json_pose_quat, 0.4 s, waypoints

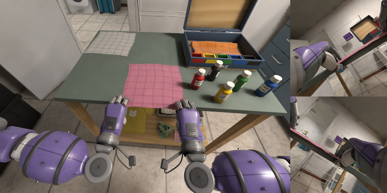R 449 -97 -4, 82 4 -57, 57 3 82, 14, tips 15 37 125, 22 66 126, 4 66 126, -13 61 121. L 449 105 -3, 82 -4 -57, -57 3 -82, 15, tips 15 -36 124, 21 -66 127, 3 -66 126, -13 -61 122. Base. Head 5 52. Camera 189 7 394, 61 5 -79, 9 -100 0
{"right": {"position": [0.449, -0.097, -0.004], "rotation": [0.320, 0.608, 0.643, 0.337], "gripper": 0.014, "thumb": [0.015, 0.037, 0.125], "index": [0.022, 0.066, 0.126], "middle": [0.004, 0.066, 0.126], "ring": [-0.013, 0.061, 0.121]}, "left": {"position": [0.449, 0.105, -0.003], "rotation": [0.321, -0.611, 0.642, -0.335], "gripper": 0.015, "thumb": [0.015, -0.036, 0.124], "index": [0.021, -0.066, 0.127], "middle": [0.003, -0.066, 0.126], "ring": [-0.013, -0.061, 0.122]}, "base": [0.000, 0.000, 0.000], "head": [0.088, 0.907]}

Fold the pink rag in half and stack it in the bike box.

{"right": {"position": [0.448, -0.097, -0.007], "rotation": [0.318, 0.609, 0.645, 0.334], "gripper": 0.000, "thumb": [0.015, 0.046, 0.125], "index": [0.021, 0.063, 0.125], "middle": [0.004, 0.064, 0.126]}, "left": {"position": [0.448, 0.105, -0.006], "rotation": [0.319, -0.612, 0.644, -0.332], "gripper": 0.000, "thumb": [0.015, -0.042, 0.124], "index": [0.021, -0.062, 0.126], "middle": [0.004, -0.064, 0.125], "ring": [-0.012, -0.060, 0.121]}, "head": [0.089, 0.907]}
